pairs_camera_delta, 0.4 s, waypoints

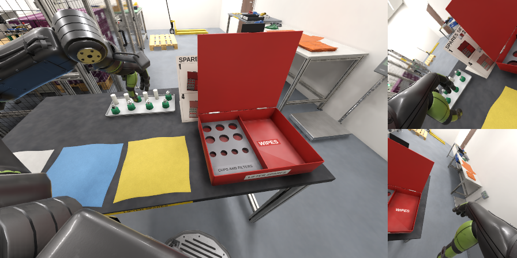R 491 -110 176, 0 70 72, 34 -67 65, 96, tips 15 -12 123, 21 106 124, 4 106 125, -13 107 122, -28 104 102. L -181 -123 469, -10 59 80, -25 76 -60, 45, tips 15 -17 125, 24 -77 126, 6 -77 125, -10 -40 66, -21 -39 60. Base. Head 20 46. Camera 484, 0 -70 -72

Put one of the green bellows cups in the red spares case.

R: position x=+0 y=+0 z=+1 | L: position x=-49 y=-44 z=+136 rotation rx=+0.3 ry=+0.0 rz=+0.0 grip=-1 thumb thumb_x=+0 thumb_y=+0 thumb_z=+0 index index_x=+0 index_y=+0 index_z=+0 middle middle_x=+0 middle_y=+1 middle_z=+0 ring ring_x=+0 ring_y=+0 ring_z=+0 little little_x=+0 little_y=+0 little_z=+0 | base forward=+0 left=+0 turn_left=+0.0 | head pan=-0.1 tilt=+0.0
